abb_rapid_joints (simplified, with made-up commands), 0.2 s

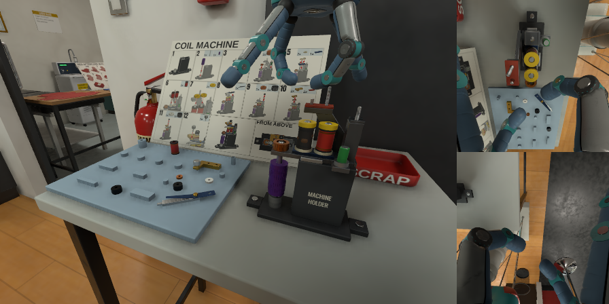R joints 117 73 -97 112 -62 84 11, 403 -251 252, 0 0 -100, -69 -73 0, 27, tips 0 -20 111, 94 0 110, 0 20 111, -94 0 110. L joints 93 33 -67 93 -83 97 -55, 430 48 186, -2 0 -100, -70 -72 1, 28, tips 0 21 111, 96 0 109, 0 -20 111, -95 0 110. Torso joints 468. Base. Head 22 24. Camera 162 34 216, 85 34 -41, 37 -93 0
T_ROB_R: MoveAbsJ [116.5,72.8,-96.5,111.9,-61.8,83.8,10.8], v10, fine, tool0;
T_ROB_R: g_MoveTo 26.5;
T_ROB_R: Set_thumb [0.0,-20.0,111.4];
T_ROB_R: Set_index [94.5,0.0,110.1];
T_ROB_R: Set_middle [0.0,19.9,111.4];
T_ROB_R: Set_ring [-94.4,0.0,110.2];
T_ROB_L: MoveAbsJ [92.7,32.8,-66.6,92.9,-82.6,96.9,-54.6], v10, fine, tool0;
T_ROB_L: g_MoveTo 27.8;
T_ROB_L: Set_thumb [0.0,20.7,110.9];
T_ROB_L: Set_index [95.6,0.0,108.9];
T_ROB_L: Set_middle [0.0,-20.5,110.9];
T_ROB_L: Set_ring [-94.9,0.0,109.8];
Set_torso [468.2];
Set_base [0.0,0.0,0.0];
Set_head [22.0,24.1];

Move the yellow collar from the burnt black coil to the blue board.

T_ROB_R: g_MoveTo 26.6;
T_ROB_R: Set_thumb [0.0,-19.9,111.4];
T_ROB_R: Set_index [97.1,0.0,107.5];
T_ROB_R: Set_middle [0.0,19.5,111.2];
T_ROB_R: Set_ring [-96.4,0.0,108.4];
T_ROB_L: MoveAbsJ [91.6,30.9,-67.9,92.0,-84.5,95.2,-54.2], v150, fine, tool0;
T_ROB_L: g_MoveTo 27.7;
T_ROB_L: Set_thumb [0.0,20.6,110.9];
T_ROB_L: Set_index [95.8,0.0,108.6];
T_ROB_L: Set_middle [0.0,-20.6,110.8];
T_ROB_L: Set_ring [-96.2,0.0,108.6];
Set_base [0.1,0.0,0.0];
